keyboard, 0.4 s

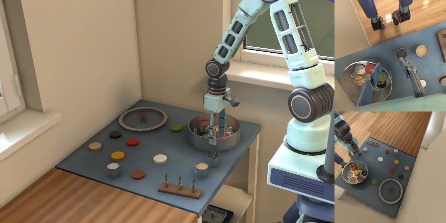R 147 887 1454, 0 100 0, -54 0 -84, 62. Base. Camera 990, -2 47 88, 100 5 0

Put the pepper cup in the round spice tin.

> a15 f14 s38 q9
